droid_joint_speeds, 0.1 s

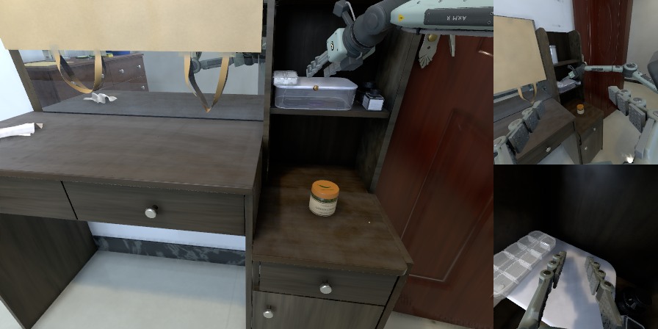R joints 115 22 -113 57 -83 34 23, 882 -95 921, 82 29 -49, 33 -95 0, 40. L joints 48 71 48 137 -62 84 40, 277 235 1101, 77 -63 -7, -62 -77 11, 116. Torso joints 127. Camera 158 12 1015, 87 11 -48, 13 -99 0

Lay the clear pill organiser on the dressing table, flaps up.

[0.00, 0.00, -0.01, 0.01, -0.01, -0.01, 0.02, 0.66, 0.00, 0.00, 0.00, 0.00, 0.00, 0.00, 0.00, 0.00, 0.000]
